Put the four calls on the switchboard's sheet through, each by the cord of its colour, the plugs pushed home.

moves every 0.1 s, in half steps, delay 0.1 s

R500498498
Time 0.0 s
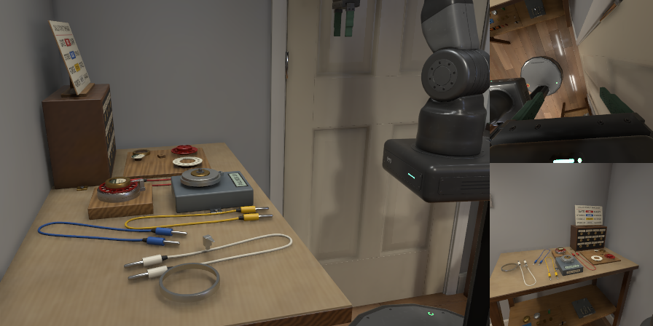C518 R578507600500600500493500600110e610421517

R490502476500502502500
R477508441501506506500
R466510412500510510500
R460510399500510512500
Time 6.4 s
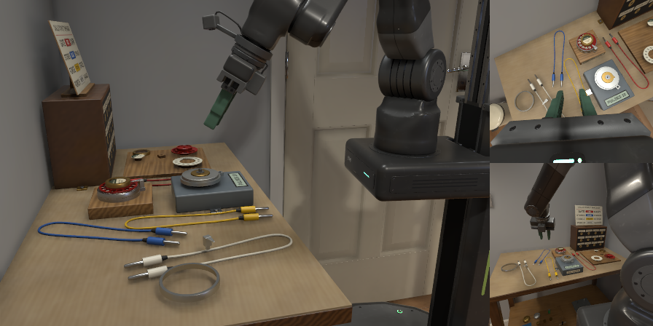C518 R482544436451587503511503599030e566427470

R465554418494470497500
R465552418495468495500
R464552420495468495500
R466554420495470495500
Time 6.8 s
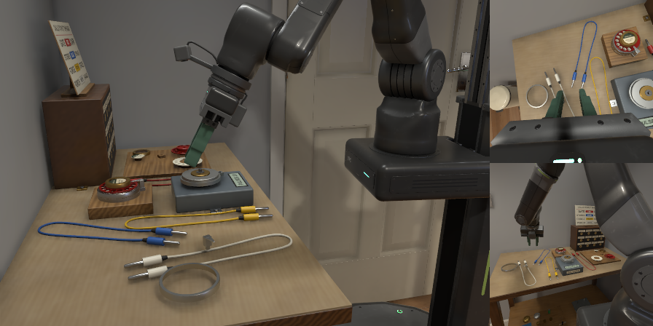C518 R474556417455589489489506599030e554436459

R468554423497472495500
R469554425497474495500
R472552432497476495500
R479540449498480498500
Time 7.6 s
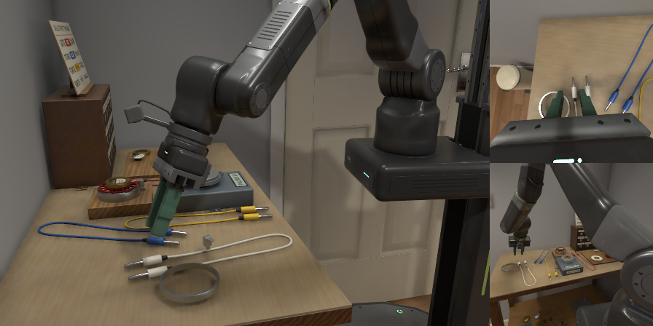C518 R463574394464590475462511592030e540455442

hold
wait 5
R502496502
hold
hold
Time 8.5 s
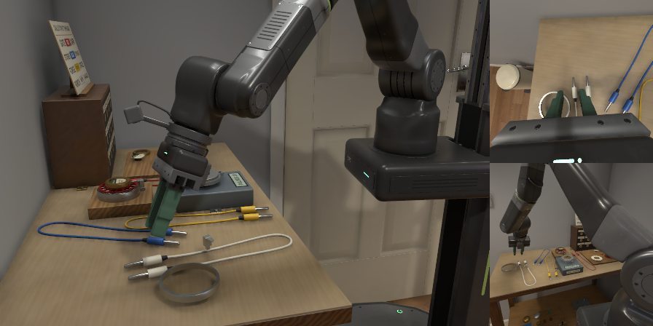C518 R463574394465590475461510592030e540455442

hold
R502520502506500503492
R500542502511498504500
R496550499511498504500
R492544499509500506500
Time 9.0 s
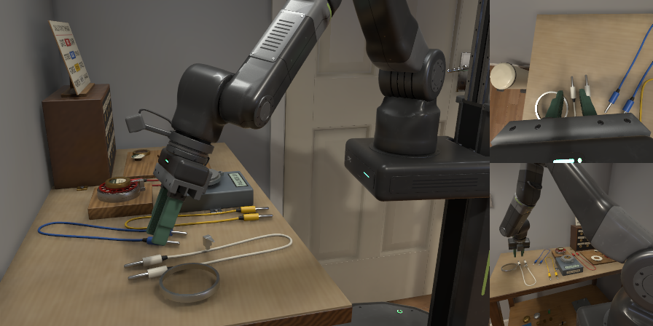C518 R463579394463591479461506592030e539458440

R492538499506500503500
R490534498
R488532498
R490528498500500502500
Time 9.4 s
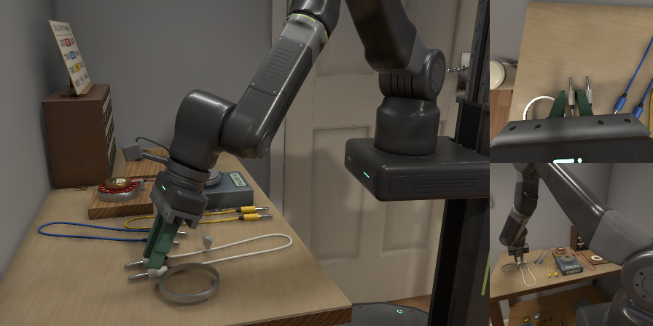C518 R461588393462591483460501592022e535466435

R494514499
hold
R502498502500500500500
R502498502500500500478
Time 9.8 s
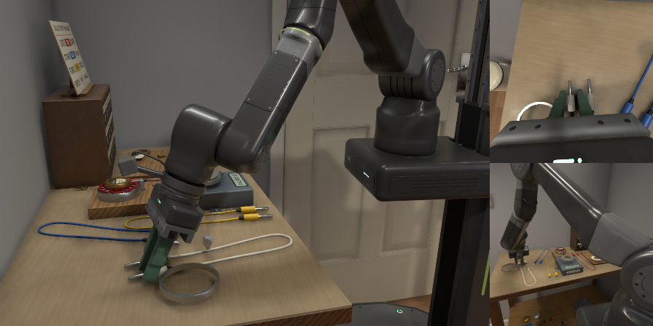C518 R459592392461591483460500592022e533469434

hold
hold
hold
hold
hold
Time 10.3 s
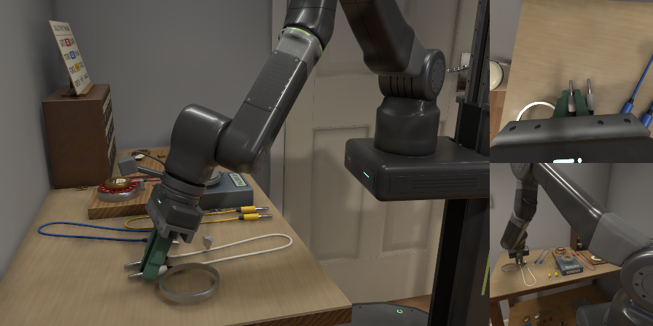C518 R459592392461591483460500592013e533469434

R500498500
R493496497
R483496493
R481496492
R485498495500500500513
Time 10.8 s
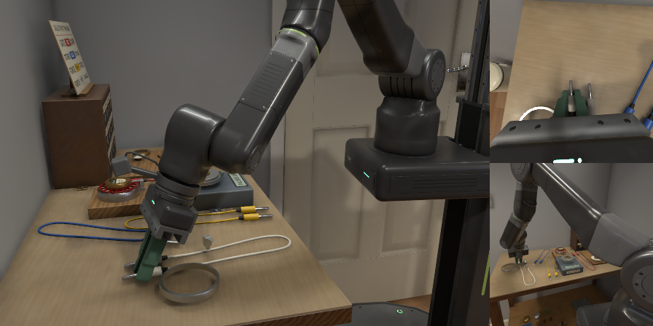C518 R457592391461591483460500592013e532470434

R492498499
hold
hold
hold
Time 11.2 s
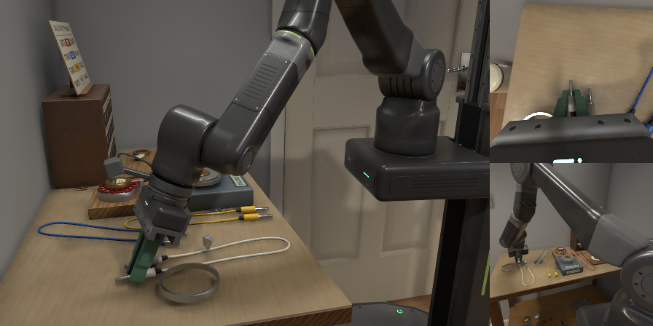C518 R455592391461591483460500592023e531471434

hold
hold
R509498506
R519498510
R521498508
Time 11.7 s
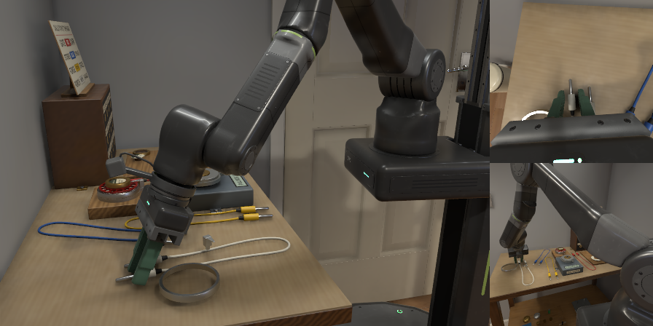C518 R456592391461591483460500592026e532471434

R517498507
R509498506
hold
hold
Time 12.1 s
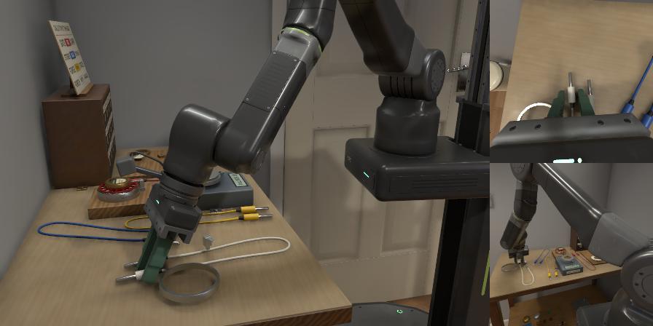C518 R459592392461591483460500592026e533469434

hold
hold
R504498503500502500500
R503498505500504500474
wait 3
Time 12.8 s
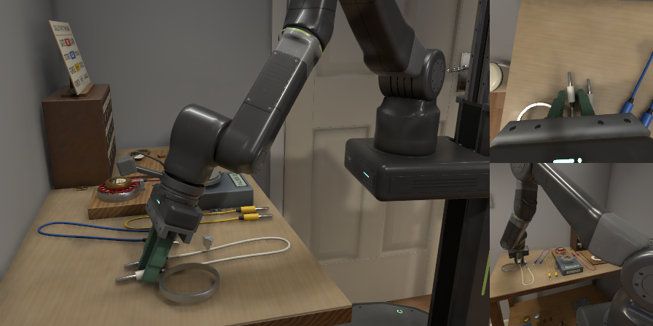C518 R459592392461591484462500592026e533469434

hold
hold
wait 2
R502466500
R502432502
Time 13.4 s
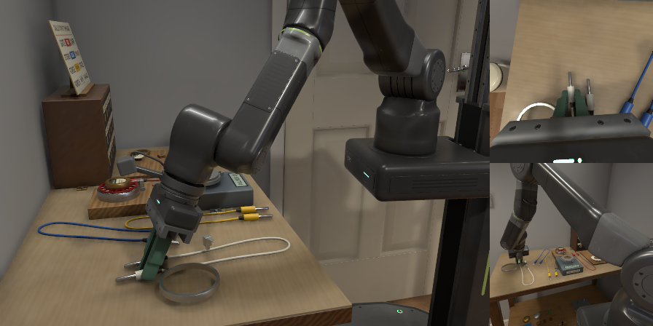C518 R459592392461591484462500592013e533469434

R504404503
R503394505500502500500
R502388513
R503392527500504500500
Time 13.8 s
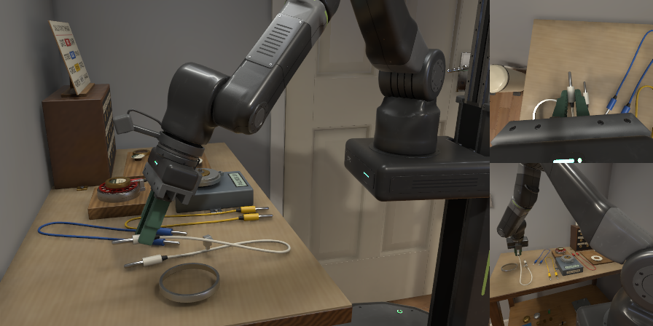C518 R459574393461591484462500593014e539458439

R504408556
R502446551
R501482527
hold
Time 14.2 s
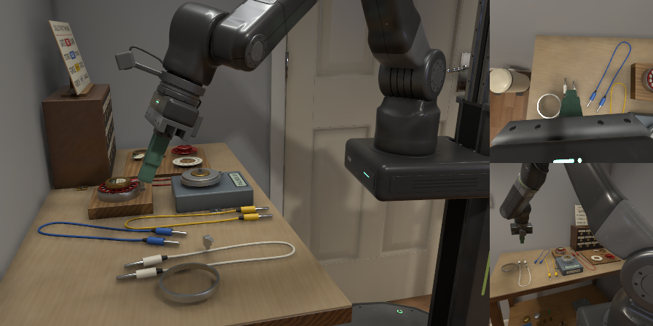C518 R459555401460590484464501593000e545446449

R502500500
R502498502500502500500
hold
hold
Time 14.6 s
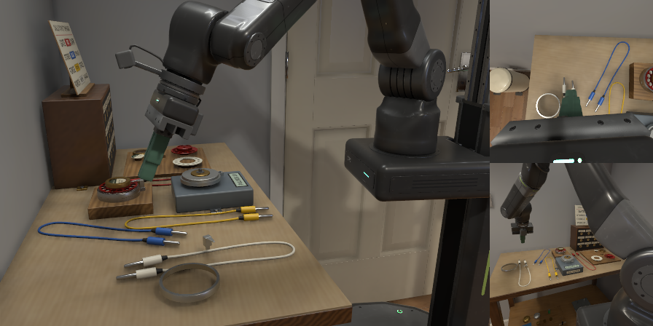C518 R459556402461591485465500593000e545446449

R505520497500502500524
R510544490500504500500
R514566482500504500500
R516576479500506500500
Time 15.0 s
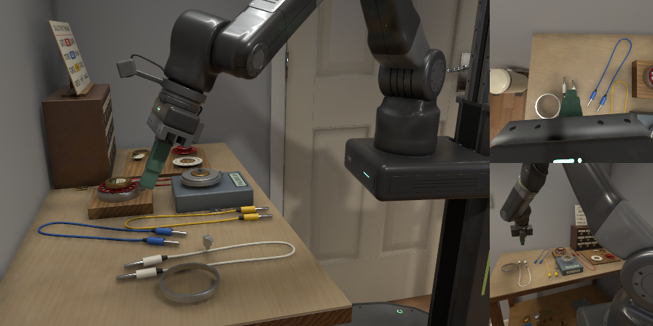C518 R460560400461591486466500594003e544449447

R516582481500506500500
R514578482500506502500
R507564487500504502500
R500550490
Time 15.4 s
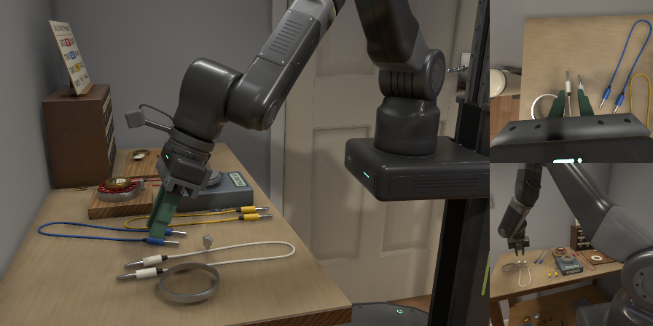C518 R463578396460591488470500596024e540458439

R491540494
R487536495500502500500
R486532497
R488528498
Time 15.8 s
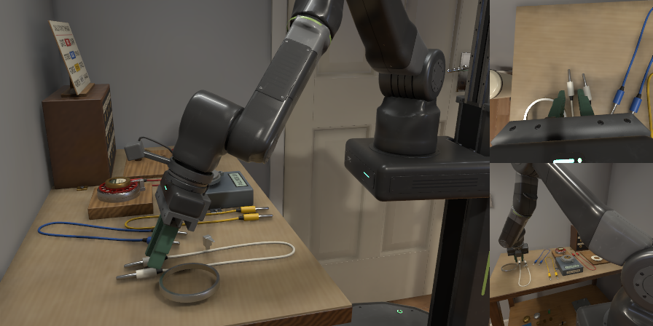C518 R461588394459591488472500596024e536466434

R494516499
hold
hold
R502498502498500500476
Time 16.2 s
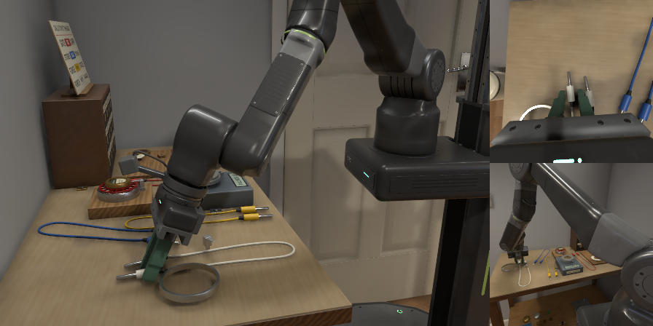C518 R459592393459591488472500596024e534470433

hold
hold
hold
hold
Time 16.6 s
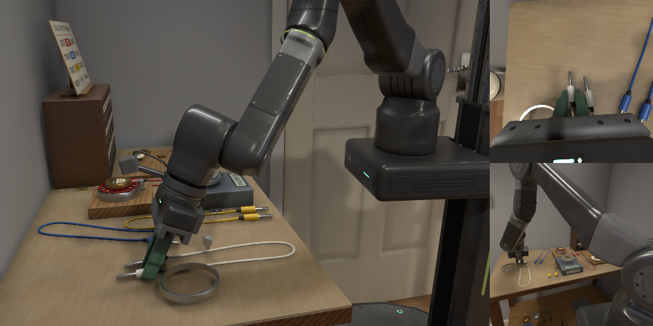C518 R459592393459591488472500596013e534469433

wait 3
R502468500
R502434500
R502404502
R501392504
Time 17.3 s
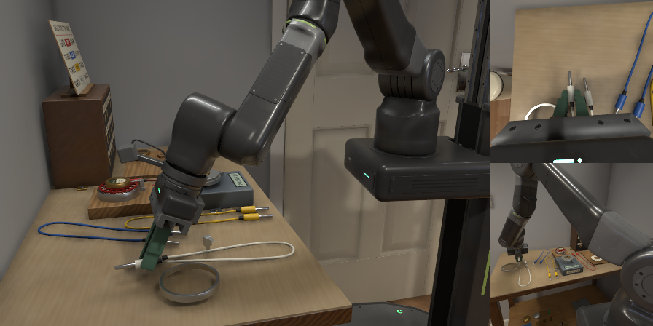C518 R459585393459591488472501596013e536465435

R502388513
R503392525
R504408554
R503428580
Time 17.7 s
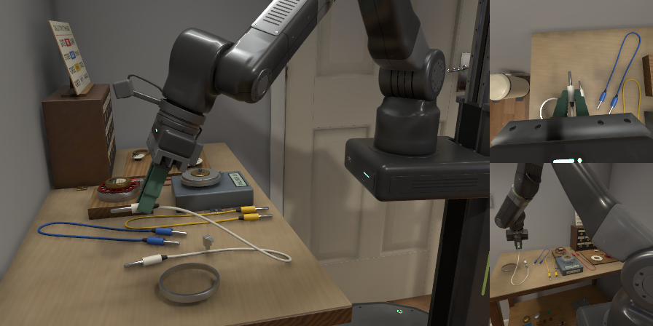C518 R459562396459591488472501596013e543452443

R503452600
R504470609502502500500
R503478611
R503482613
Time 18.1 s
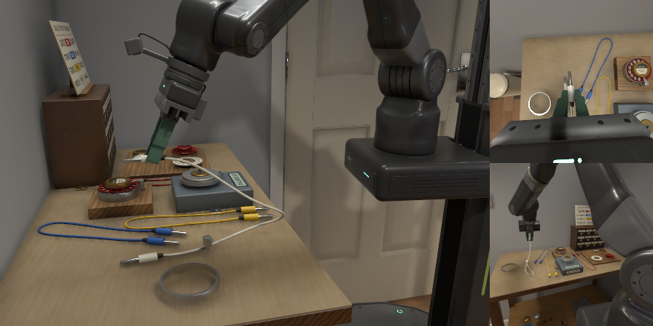C518 R460551415459591488472500596013e547441457

R501484614
R499488614
R493494613500502500500
R487500613
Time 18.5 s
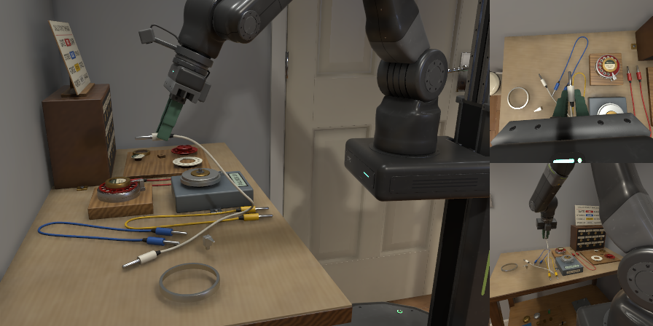C518 R460548439459591488472500596013e550434469

R483506613
R479512610
R473516609500502500500
R470520606500504500500
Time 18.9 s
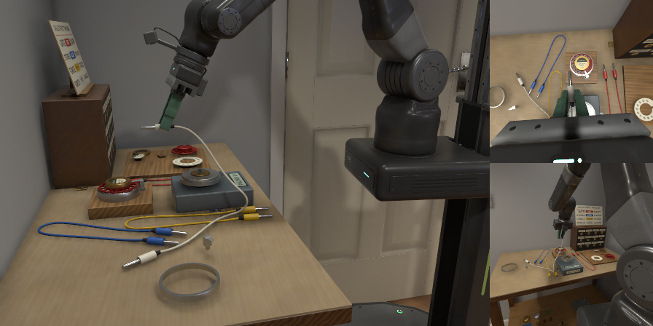C518 R456550463459591488473500596013e547433480

R468526604
R464528603502502500500
R464530603502502500500
R463528601
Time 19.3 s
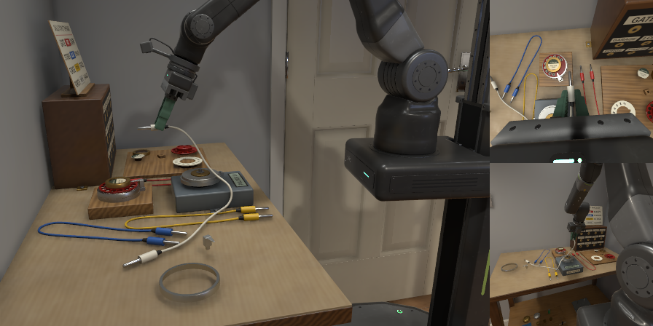C518 R449555486459591489475501597013e538436489

R463528601500502500500
R461530596500504500500
R452530572
R441528544
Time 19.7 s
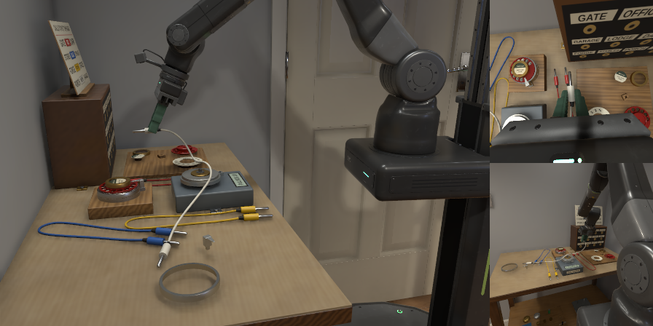C518 R440562508459591490477501597013e529443499

R444522516502502500500
R455516500
R475506493
R491502496
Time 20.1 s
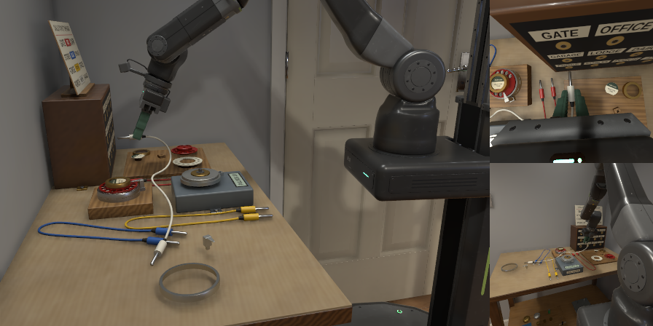C518 R428568513459591491478500598013e519452501

R500498498500500502500
hold
hold
hold
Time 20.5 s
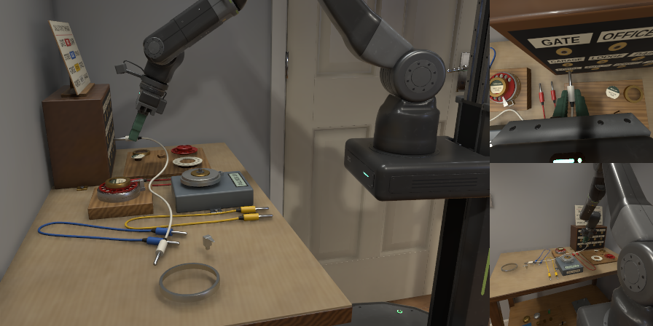C518 R427568513459591491478500598013e519452501

hold
hold
hold
R500500498
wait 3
R497498495500500498500
R491498494
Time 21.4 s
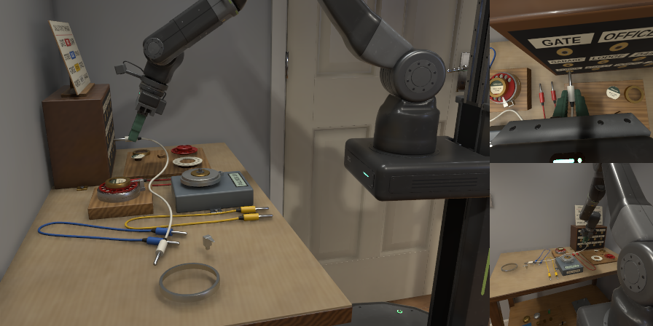C518 R427568513459591491478500598013e518452501

R487498493500500498500
R489498496
R487496495
R483498495
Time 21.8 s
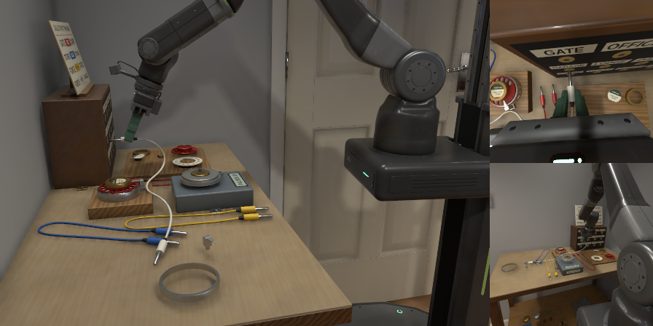C518 R424568511460591491478500598013e517454500

R479498494
R477500494
R473500493
R471500492
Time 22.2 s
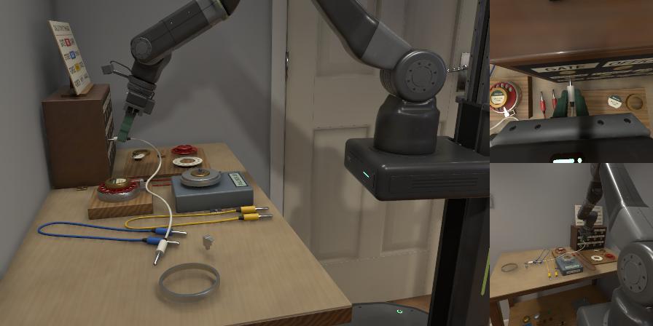C518 R420568510460591491478500598013e515457500

R471500492
R473500493
hold
R476498496
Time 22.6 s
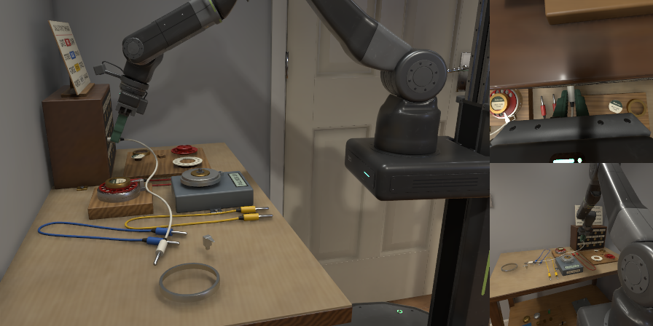C518 R417568510462592491478501598013e512460499

hold
hold
R490498498
R502498500499500508517
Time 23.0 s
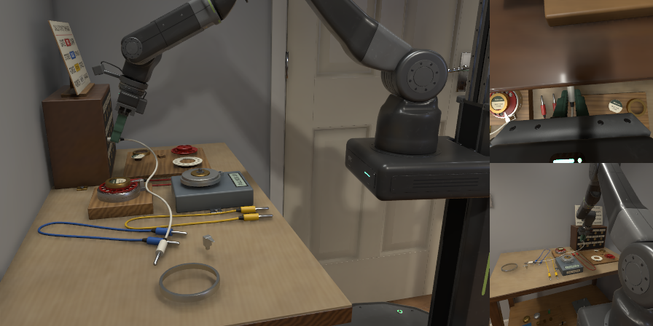C518 R417568510463592491478501598013e512460499

R504498501
hold
hold
hold
